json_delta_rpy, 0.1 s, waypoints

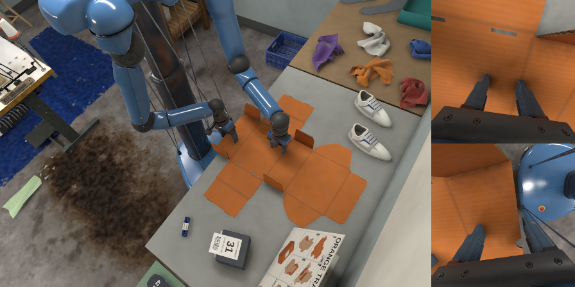R 253 -31 828, 20 0 -98, -98 -1 -20, 70. L 485 47 835, 0 0 -100, 100 0 0, 49. Base. Camera 805 -537 2030, -42 31 -85, 77 62 -15

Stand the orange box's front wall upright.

{"right": {"position": {"x": 10.0, "y": -1.0, "z": 9.6}, "rotation": {"roll": 0.0, "pitch": 0.3, "yaw": -0.1}}, "left": {"position": {"x": -0.6, "y": 0.5, "z": -3.5}, "rotation": {"roll": 0.1, "pitch": 0.1, "yaw": 0.2}, "grip": 0.53}, "base": {"forward": -0.2, "left": 0.5, "turn_left": 0.0}}
